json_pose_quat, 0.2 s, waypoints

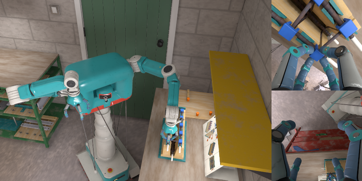R 323 -267 369, 0 1 -100, 0 100 1, 105, tips 0 -59 123, 59 0 124, 0 59 124, -59 0 124. L 585 174 152, 1 0 -100, 68 74 1, 21, tips 0 17 123, 17 0 123, 0 -17 123, -17 0 123. Base. Camera 1306 -509 1287, -66 41 -62, 52 86 1
{"right": {"position": [0.323, -0.267, 0.369], "rotation": [0.002, 0.000, -1.000, -0.005], "gripper": 0.105, "thumb": [0.000, -0.059, 0.123], "index": [0.059, 0.000, 0.124], "middle": [0.000, 0.059, 0.124], "ring": [-0.059, 0.000, 0.124]}, "left": {"position": [0.585, 0.174, 0.152], "rotation": [0.003, 0.362, 0.932, 0.002], "gripper": 0.021, "thumb": [0.000, 0.017, 0.123], "index": [0.017, 0.000, 0.123], "middle": [0.000, -0.017, 0.123], "ring": [-0.017, 0.000, 0.123]}, "base": [0.000, 0.000, 0.000]}

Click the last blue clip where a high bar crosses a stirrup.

{"right": {"position": [0.323, -0.267, 0.368], "gripper": 0.090, "thumb": [0.000, -0.054, 0.123], "index": [0.048, 0.000, 0.124], "middle": [0.000, 0.048, 0.124], "ring": [-0.048, 0.000, 0.124]}, "left": {"position": [0.584, 0.175, 0.169], "rotation": [0.002, 0.362, 0.932, 0.002], "gripper": 0.032, "thumb": [0.000, 0.023, 0.123], "index": [0.024, 0.000, 0.123], "middle": [0.000, -0.024, 0.123], "ring": [-0.024, 0.000, 0.123]}}
